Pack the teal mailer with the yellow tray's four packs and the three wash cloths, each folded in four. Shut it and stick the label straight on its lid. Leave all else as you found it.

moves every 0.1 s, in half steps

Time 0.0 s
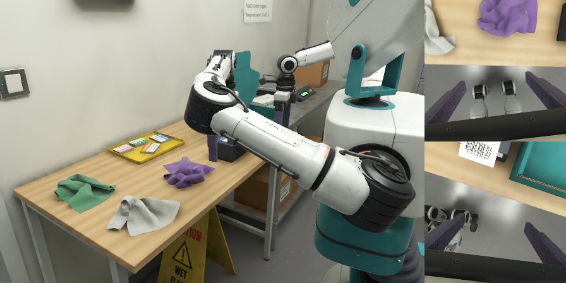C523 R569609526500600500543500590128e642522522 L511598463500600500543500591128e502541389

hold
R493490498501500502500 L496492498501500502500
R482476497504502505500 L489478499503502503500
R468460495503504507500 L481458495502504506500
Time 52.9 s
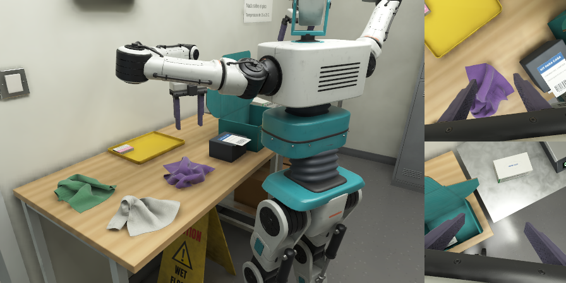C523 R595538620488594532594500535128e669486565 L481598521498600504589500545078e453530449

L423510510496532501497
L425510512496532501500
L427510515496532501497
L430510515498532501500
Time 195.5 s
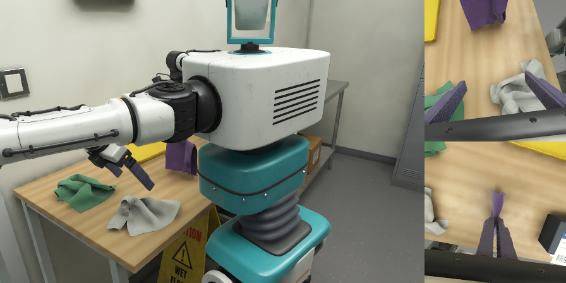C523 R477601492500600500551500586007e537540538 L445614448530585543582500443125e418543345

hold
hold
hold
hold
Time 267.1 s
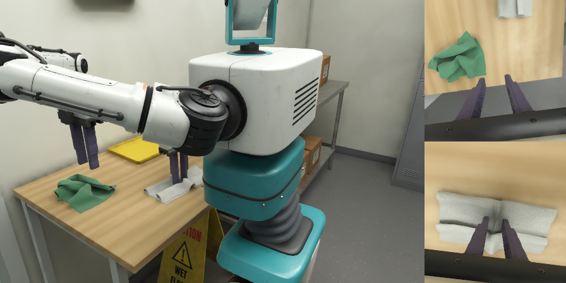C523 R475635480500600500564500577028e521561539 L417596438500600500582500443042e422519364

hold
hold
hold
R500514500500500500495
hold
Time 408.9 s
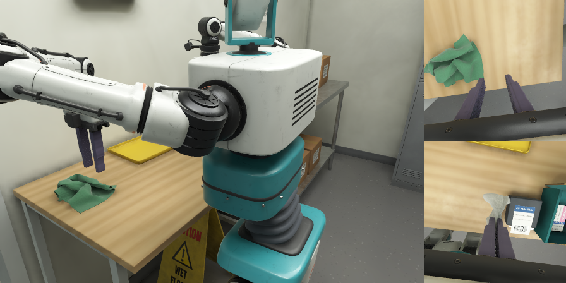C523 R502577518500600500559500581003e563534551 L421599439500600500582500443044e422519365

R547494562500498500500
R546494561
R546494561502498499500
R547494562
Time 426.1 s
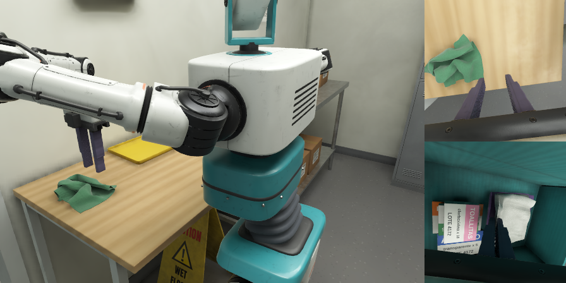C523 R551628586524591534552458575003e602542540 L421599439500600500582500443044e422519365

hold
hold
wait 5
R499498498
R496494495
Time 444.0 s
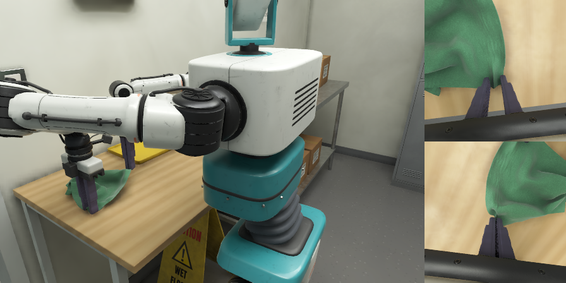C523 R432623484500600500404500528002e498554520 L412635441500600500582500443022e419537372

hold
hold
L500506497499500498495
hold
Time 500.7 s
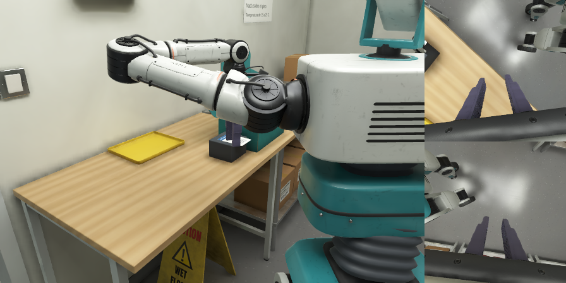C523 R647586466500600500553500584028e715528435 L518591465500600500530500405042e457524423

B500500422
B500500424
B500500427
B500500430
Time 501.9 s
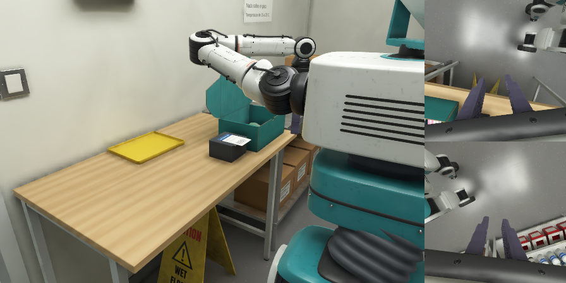C523 R682586421500600500591500542028e722528360 L573591490500600500474500403042e497524487

R500500503 B500500477
B500500484
L497500500 B500500491
B501500496
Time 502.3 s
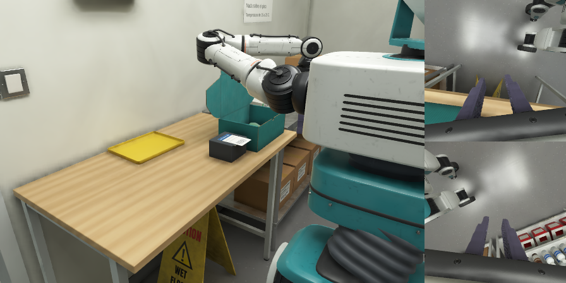C523 R683586418500600500592500538028e721528354 L577591491500600500470500405042e502524492

B505500499
B513500500
B522500500
B531500500
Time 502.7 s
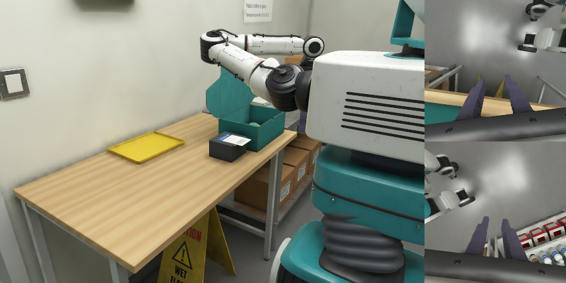C523 R687586423500600500592500538028e724528358 L581591497500600500470500405042e505524496

B539500500
B546500500
B552500500
B557500500
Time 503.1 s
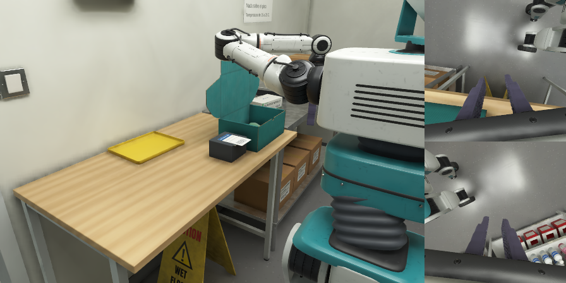C523 R699586441500600500592500538028e735528374 L593591514500600500470500405042e516524512

B561500500
B565500500
B567500500
B568500500
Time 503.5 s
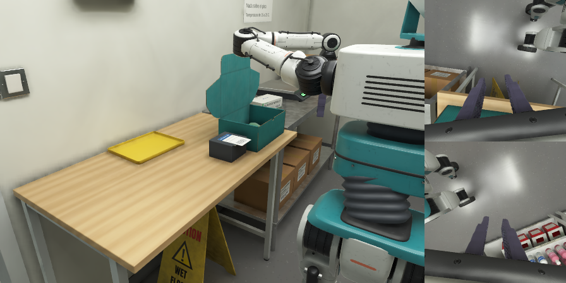C523 R716586465500600500592500538028e751528397 L610591538500600500470500405042e532524535

B568500500
B568500500
B565500500
B561500500
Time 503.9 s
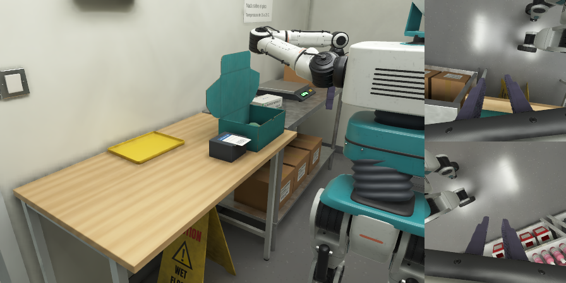C523 R733586489500600500592500538028e768528422 L627591563500600500470500405042e550524560

B557500500
B552500500
B545500500
B538500500
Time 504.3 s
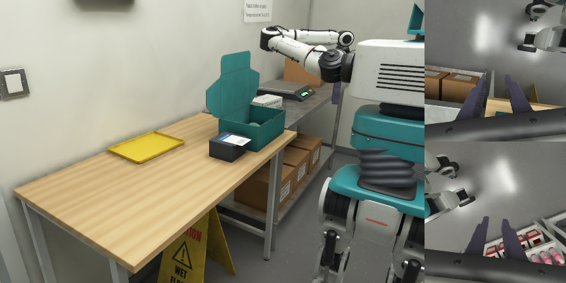C523 R745586507500600500592500538028e782528441 L639592581500600500470500405042e563524579

B531500500
B523500500
B514500500
hold
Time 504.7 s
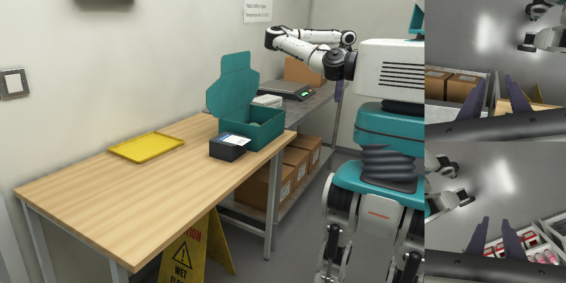C523 R750586515500600500592500538028e788528450 L644592588500600500470500405042e569524588

B501500504
B501500510
B503500516
B504500523
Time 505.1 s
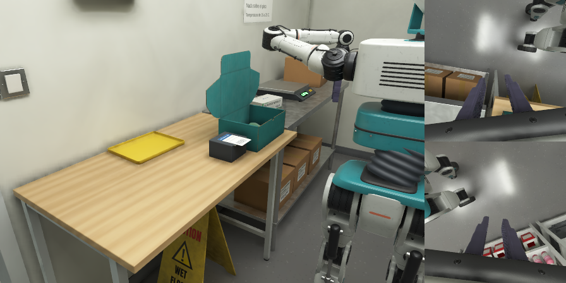C523 R750586517500600500591500541028e789528454 L642591588500600500472500404042e566524586

R498500501 B506500530
B507500536
L498500501 B508500541
B508501547
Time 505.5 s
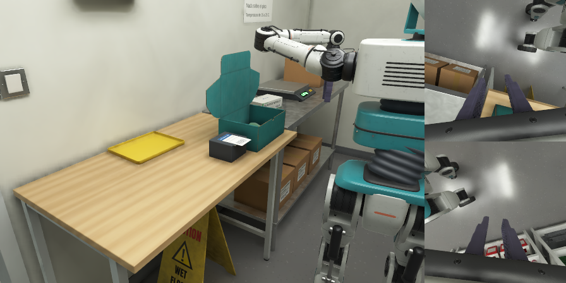C523 R746586532500600500586500552028e793528471 L630591588500600500485500401042e557524578

B509501553
R498500501 B510500558
B511500563
L500500500 B512501567
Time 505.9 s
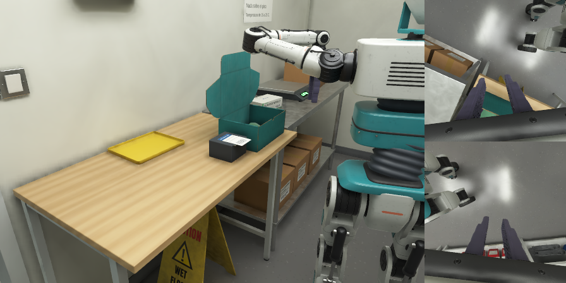C523 R738586552500600500575500567028e795528500 L613591585500600500503500400042e544524563

B512501571
B513501574
B513501576
B514501579
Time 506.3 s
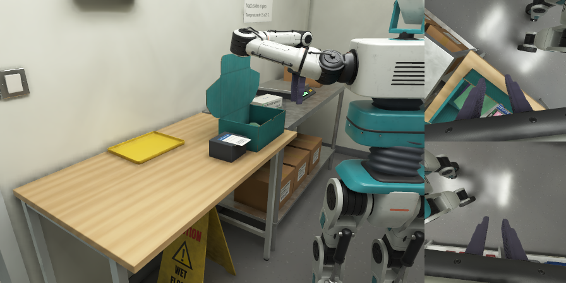C523 R722586574500600500557500582028e790528536 L593591578500600500526500403042e531524541

B514501581
B514501582
B514501582
B515501583
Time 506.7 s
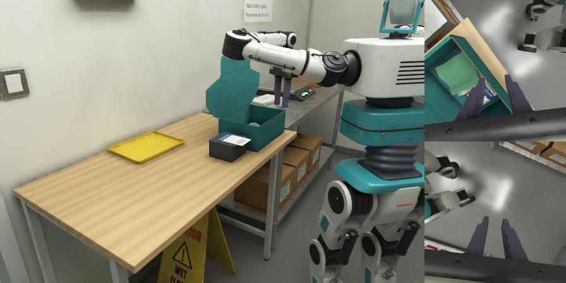C523 R700586593500600500535500594028e775528573 L574591565500600500549500413042e523524513

B515501583
R498500501 B514501582
B514501580
L500500497 B513501577
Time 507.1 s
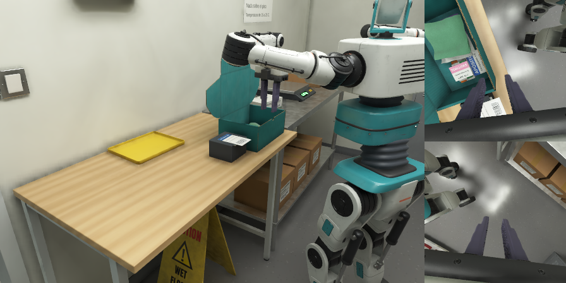C523 R676586605500600500513500599028e751528606 L560591550500600500567500426042e522524485

B513501575
B513501572
B512501569
B511501564
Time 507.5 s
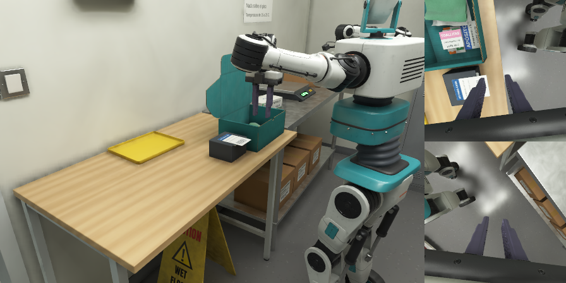C523 R648586612501600500488500599028e723528630 L549591530500600500584500445042e528525460

L500500500 B510501560
B510500555
B509500550
R503500500 L501500502 B508500544
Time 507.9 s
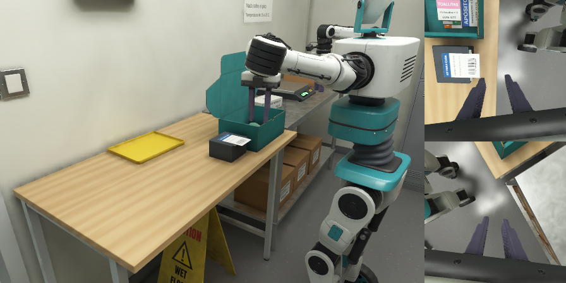C523 R629586613500600500472500596028e699528643 L545591515500600500591500460042e536525442

B506500538
B505500532
B505500526
B504500520
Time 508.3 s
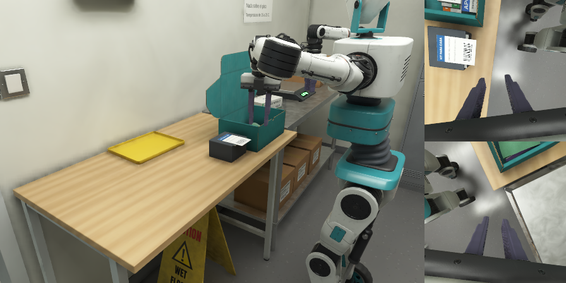C523 R619586612500600500464500593028e684528649 L544591508500600500595500468042e542524432

L498500501 B502500513
R501500502 L500500503 B501500506
hold
hold
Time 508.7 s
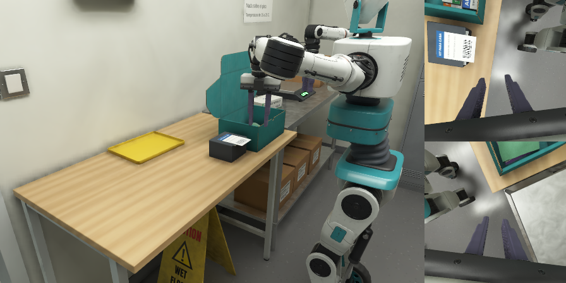C523 R616586612500600500462500592028e680528650 L543591506500600500595500470042e543524430

hold
hold
R490492510497496503503 L488490507503502497500
R479482525495490507500 L474480518507506497497
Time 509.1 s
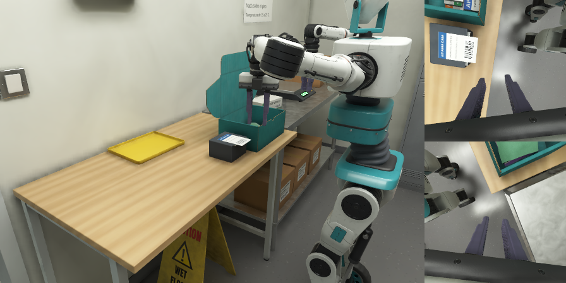C523 R615585613499600499459501591028e681528650 L542590507501600502595499469042e543524431

R466474540493486511500 L458470528512508496500
R456466548490482513504 L449462536515510493500
R453462550488480514500 L446458538517510492500
R453462553488480514500 L444456539515510493497
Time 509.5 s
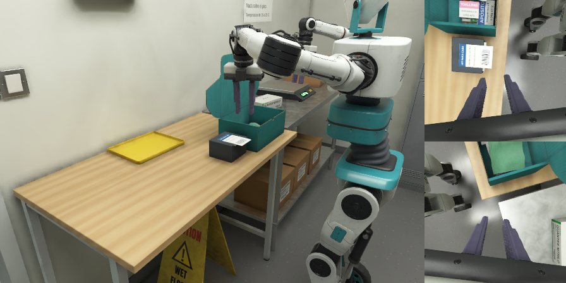C523 R606577624490599490447503585032e683530650 L531582515508599512592498462036e542523433

R453464553488480514500 L443456541516510495500e490484523
R450466550490480513500 L443460541516510495500e488484527
R446468548491480515500 L443464541516510495500e485486533
R442470546491482515503 L443466543515510493500
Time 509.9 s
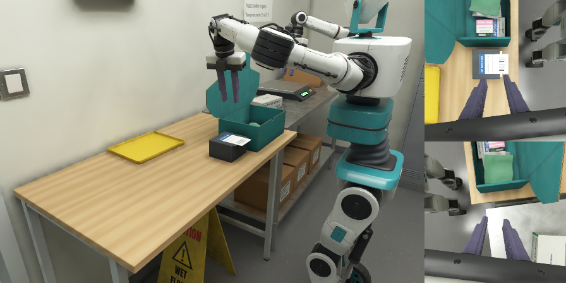C523 R594570635482596479434504575032e679529650 L518573524514596523589498454036e539520439

R440476543490482513500 L444468548515508493500
R439480542492482512500e452490498 L443474551513508494500
R434482540492484512500 L443476551515508496500
R433482538493486513500 L443478551515508496500
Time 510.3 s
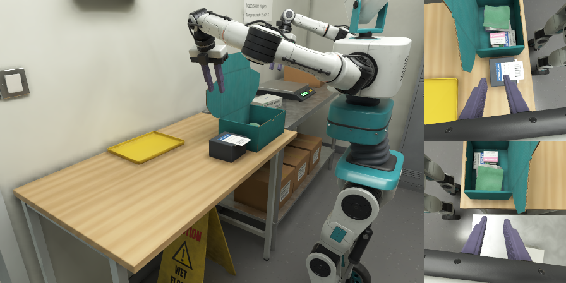C523 R581565644477592469425503566035e667528650 L506567535521592532585498448036e534519452

R434486535494486512500 L442480552512508496500e482494573
R436486536493486511500 L444480552512506496500e484494579
R447490530495488509500 L455484543510504497500e488500568
R462494520496492508500 L467490529509504498500
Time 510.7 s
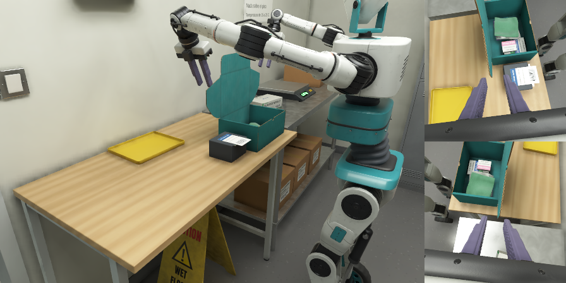C523 R568563651474589462418501557035e652527647 L495563546527589538582499443036e531518468

R482494509 L483492514
hold
L500498500
R500500500
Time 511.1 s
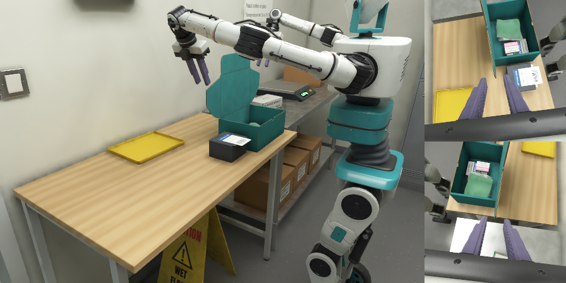C523 R567562652473588461418500557035e649526646 L494562547527588539582500443036e530519472

hold
hold
R495506494503500497496 L505508506497500503496
R489514486506500495491 L510516515493500503491
R483524475511500491500 L516524526488500507500
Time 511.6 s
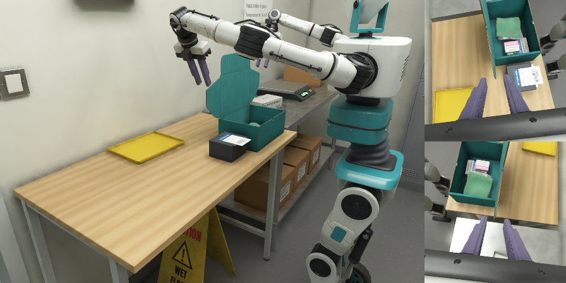C523 R566564651475590463418500557031e648526646 L495564548526590536582500443036e530518472

R481532469515500490488 L519530531485500510483
R481536469515500490500 L521534529485500510500
R482538474515500490495 L518536526486500511495
R485532481514500492500 L512534518488500510500
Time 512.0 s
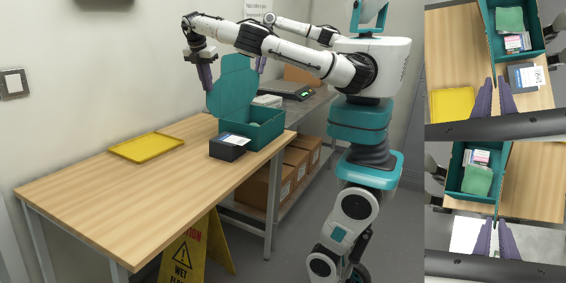C523 R561571644482595474418500557014e644527644 L499571555518595526582500443014e531517477

R493526488509500492500 L507526512491500508500e503492516
R498514494505500496500
R500504500 L501502502498500501500
hold
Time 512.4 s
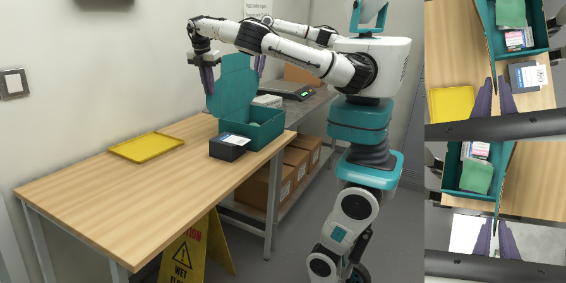C523 R560575643485597479418500557014e642527644 L500575556515596522582500443014e531516479

hold
R500500500500500500494 L499500498500500500495
hold
L500500500
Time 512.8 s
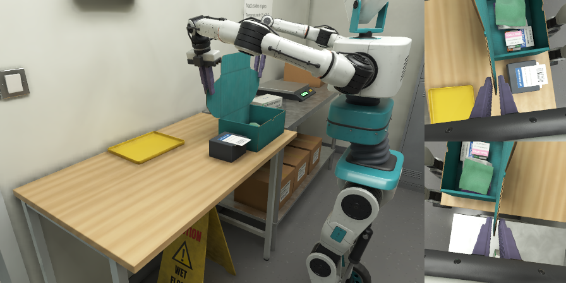C523 R560575643485597479418500557007e642527644 L500575556515597521582500443010e531516479

hold
hold
hold
R503500497500506500500 L503500497500494500500
R506500495500512500500e517490505 L507500497500488500500
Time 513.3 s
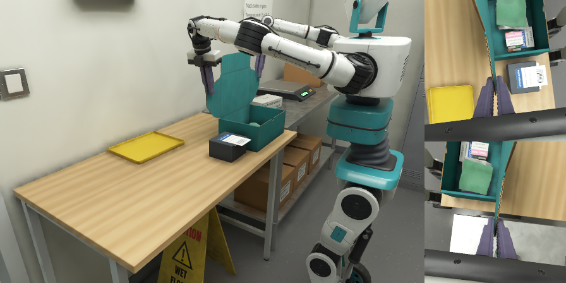C523 R561575642484597479420500559007e643527644 L501575556514597522584500445007e531516478

R509498492500518500500e523490507 L511500494500482500500
R512498490500522500500 L514500492500476500500
R514500489500526500500 L517500492500474500500
R513500487500526500500 L517500492499474498500
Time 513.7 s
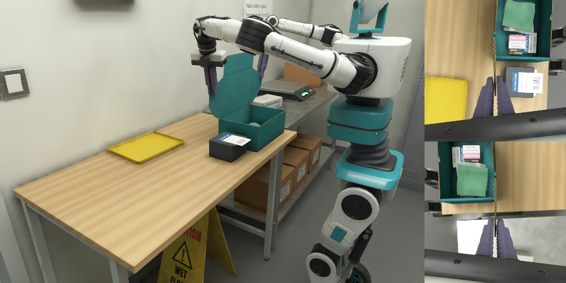C523 R563575640481597482429500571007e649526646 L503575554510597524591500459007e532515472

R512500486500524500497 L516498495499476498500
R510500487500524500500 L516500495500476500500e507486479
R510500484497526500500 L517500496502474499497
R510500484497526500509 L519498498502474499500
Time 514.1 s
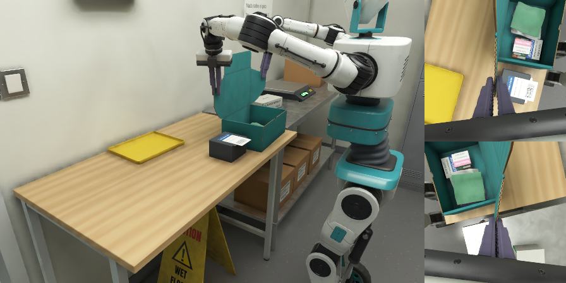C523 R566575637478597486446500584002e653526647 L507575553505597525598500480008e533513467

R508500488500526500500 L516500497500476500500
R507500487500526500500 L517500499500476500508
R507500484499526498500 L518498501500474500500
R507500484499526498500 L514498499500472500500
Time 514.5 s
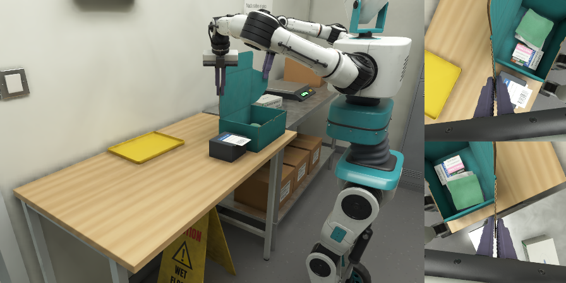C523 R567575634476597490462500592006e657525648 L511575553501597526600501496006e534511464

R505500483500526500500 L518500501499474498500e509482495
R505498483498526501500 L517500502499476498500
R504498486498520501500 L515500503500480500500
R501500489500514500500 L512500503502486499500
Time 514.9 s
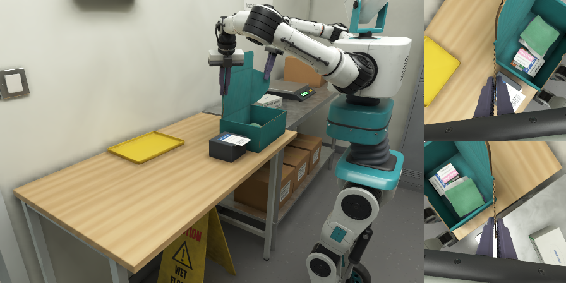C523 R568575631474597495480500598007e658524648 L514575553496597526599500515006e536508463

L507500502502492499500
R499500498500502500500
hold
R500498500
hold
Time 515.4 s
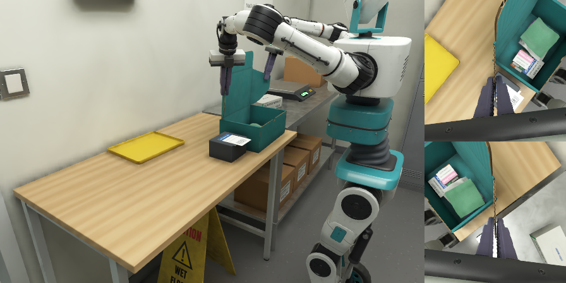C523 R568575630475597495482500598007e658524648 L515575553495597526598500518006e536507463

R499498496500506500500 L503500500500496500500
R501500492500512500500 L508500501500488500500
R502500486500518500500e503488497 L514500504500482500500
R502498483500522500500 L517500505500478500500
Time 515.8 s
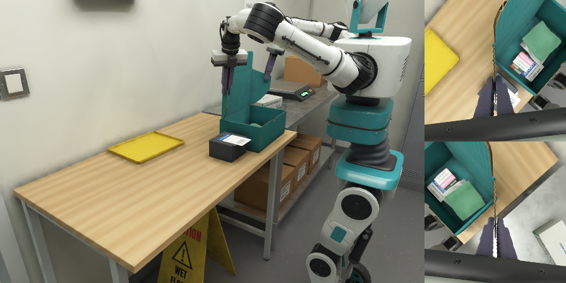C523 R568575629474597498490500600007e658523648 L516575553493597525597500526006e537506463

R501498482500524500500 L518500506500476500500
R500500484500524500500 L516500507502476499500
R497500484500524500500 L516500507502476499500e509480511
R498498481500526500500 L516500507499476498500
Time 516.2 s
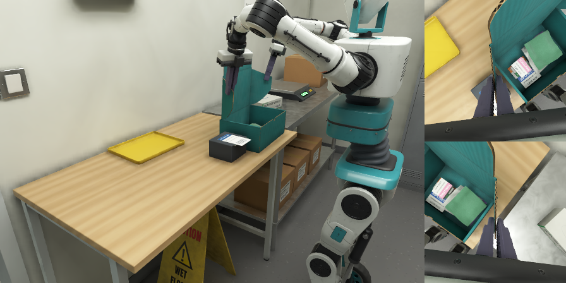C523 R568575624475597503511500599006e656521647 L520575555488597523589500545006e538503465

R499498483500526500500 L515500509500474500500
R497500484500524500500 L515500509500474500500
R496500483500524500500 L515500509500476500500
R495500484498524501500 L513500510502476499500
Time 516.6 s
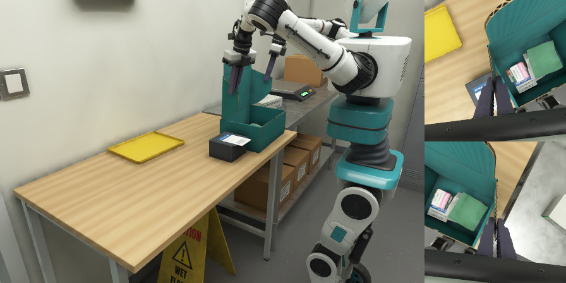C523 R568575621476597508530500595006e653518645 L523575557484597520579500562006e540499469

R495500484498524501500 L513500513502476499500
R495500484500524500500 L513500513500476500500
R493500485500524500500 L513500513500476500500
R490500485500524500500e479484486 L511500514500476500500e514482527
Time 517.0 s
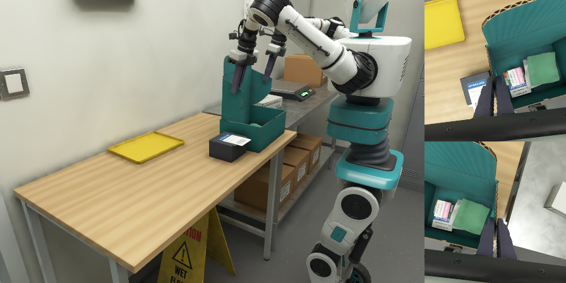C523 R566575618477597512547500588006e649517643 L526575559480597517566500575006e542496473

R490500485500524500500e477482485 L511500514500476500500e515482529
R490500485500524500500 L511500514502476499500e513486526
R490500488500526500500 L510500515502476499500
R490500488500526500500 L510500515500476500500
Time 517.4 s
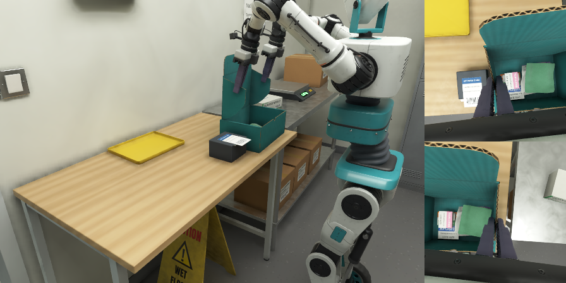C523 R564575614480597517564499577006e644513640 L528575562477596513550500587006e545492480

R488500489500524500500 L510500515500476500500
R488500489498522501500 L508500517502478499500
R490500490498518501500 L506500513502482499500
R494500492500514500500 L505500509500486500500
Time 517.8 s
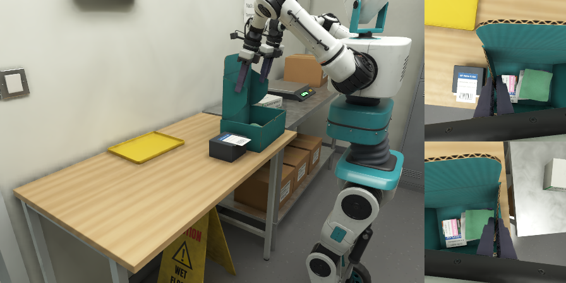C523 R562575612483597519575500566006e639512637 L529575565475596509535500593006e547491486

L502500506
hold
hold
hold
R500500500500500500519 L501500502502500499519
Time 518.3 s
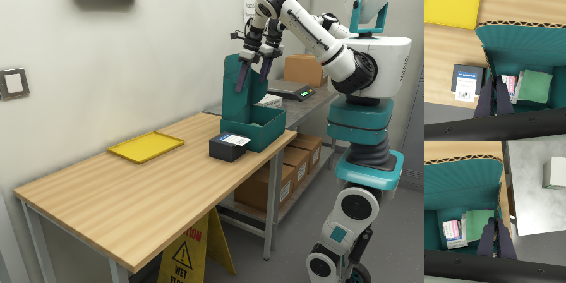C523 R562575612483597520576500565006e638512636 L530575566475596509534500594006e548491487

hold
hold
hold
hold
